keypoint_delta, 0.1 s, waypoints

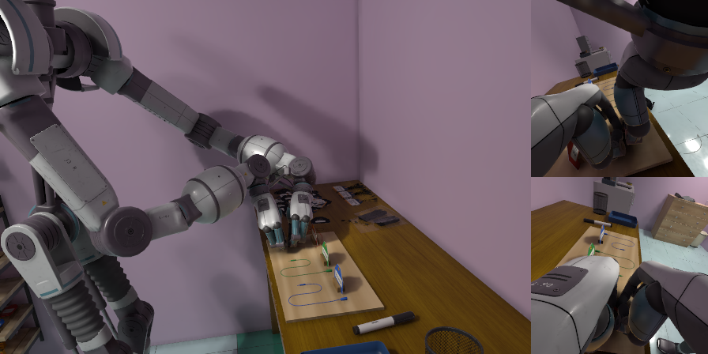R 12 524 1016, 28 96 8, -8 10 -99, 0, tips 22 52 130, 28 66 136, 9 56 78. L 37 525 1016, -26 94 -22, -17 18 97, 0, tips 23 -49 133, 28 -64 135, 9 -55 80. Base. Camera 535, -2 28 96, 100 8 0

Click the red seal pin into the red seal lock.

R500503501500500501500500501t502501501i501493496m500500501 L501501500500500500500500500t501508500i499489500m500502510 B500500500
